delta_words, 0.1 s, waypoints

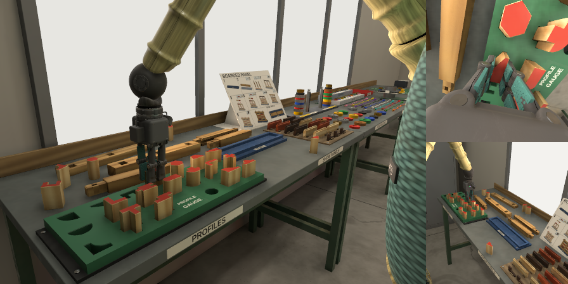R -153 297 690, -1 100 0, 73 1 -69, 19. Base. Camera 354, 0 29 96, 100 -1 0

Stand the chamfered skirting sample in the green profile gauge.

R right 1 down 3 away 1 tipaway 0 close 10 B500500500
